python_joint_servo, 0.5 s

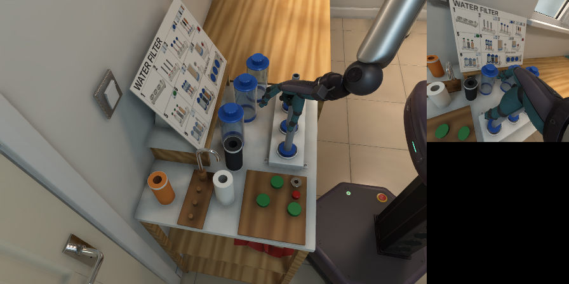R joints 51 41 63 138 48 -53 -20, 475 10 226, 35 23 -91, 75 -65 13, 89, tips 15 -4 125, 24 100 126, 6 101 125, -10 40 66, -21 39 60. Torso joints 799. Base. Camera 484 546 868, 19 -54 -82, -98 -20 -9
arm.servo_j([0.888, 0.707, 1.102, 2.415, 0.840, -0.932, -0.351])
arm.gripper.move(0.089)
arm.move_thumb(0.015, -0.004, 0.125)
arm.move_index(0.024, 0.100, 0.126)
arm.move_middle(0.006, 0.101, 0.125)
arm.move_ring(-0.010, 0.040, 0.066)
arm.move_little(-0.021, 0.039, 0.060)
torso.move(0.799)
base.move(0.000, 0.000, 0.000)

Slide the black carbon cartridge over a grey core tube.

arm.servo_j([0.866, 0.769, 0.915, 2.152, 0.478, -0.337, -0.851])
arm.gripper.move(0.078)
arm.move_thumb(0.015, 0.002, 0.125)
arm.move_index(0.024, 0.094, 0.126)
arm.move_middle(0.006, 0.093, 0.125)
arm.move_little(-0.021, 0.039, 0.059)
